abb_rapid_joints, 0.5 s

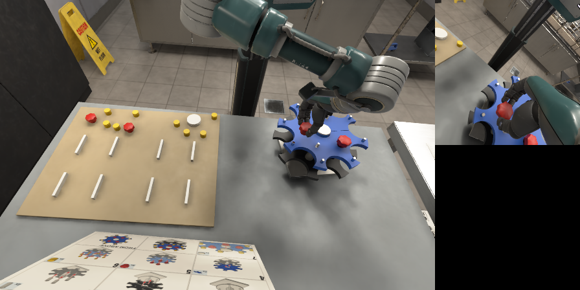R joints 90 25 -102 81 120 -93 -118, 482 -42 188, 8 -1 -100, -99 14 -9, 27, tips 15 25 124, 24 67 125, 6 66 125, -10 42 56, -22 41 51. Torso joints 821. Base. Camera 808 -357 611, -58 13 -81, 17 98 4
MoveAbsJ [89.9,24.6,-101.8,81.4,120.3,-92.8,-117.5], vmax, fine, tool0;
g_MoveTo 26.7;
Set_thumb [15.3,24.9,124.2];
Set_index [23.7,66.7,125.1];
Set_middle [6.0,66.5,125.2];
Set_ring [-9.9,42.3,56.1];
Set_little [-21.7,41.4,51.1];
Set_torso [821.3];
Set_base [0.0,0.0,0.0];

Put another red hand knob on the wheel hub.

MoveAbsJ [89.0,15.0,-102.0,69.4,119.9,-95.5,-123.5], vmax, fine, tool0;
g_MoveTo 11.9;
Set_thumb [16.3,44.6,119.1];
Set_index [22.5,58.4,122.9];
Set_middle [5.9,56.6,121.2];
Set_ring [-10.4,41.8,56.6];
Set_little [-21.1,40.6,51.7];
Set_base [0.1,0.1,0.0];
